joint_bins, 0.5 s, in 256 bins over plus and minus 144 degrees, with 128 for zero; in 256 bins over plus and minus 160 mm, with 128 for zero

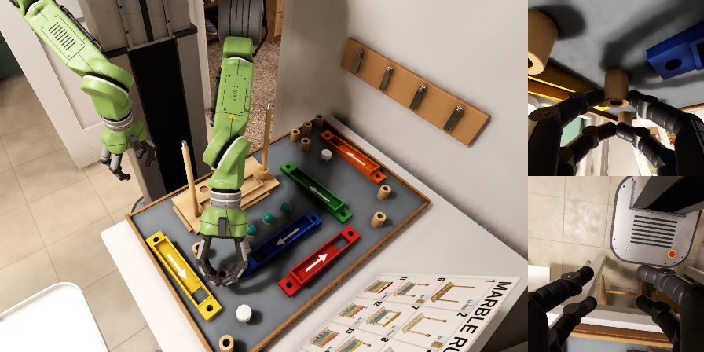R joints -9 -67 39 100 27 -92 -62, 134 -190 817, -9 -2 -100, -16 99 0, 44, tips 18 -30 147, 18 30 147, -18 30 147, -18 -30 147. L joints -41 8 15 52 9 -40 -78, 511 -174 812, 49 -41 -76, 64 77 0, 19, tips 18 17 146, 18 -18 146, -18 -6 142, -18 7 142. Torso joints 841. Base. Camera 751 -304 1446, -48 44 -76, 62 78 6

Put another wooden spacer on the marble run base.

128 128 128 128 128 128 128 89 128 128 128 128 128 128 128 128 128 128 128 128 128 117 139 142 133 112 133 9 128 128 128 128 128 128 128 128 128 128 128 128 128 128 128 128
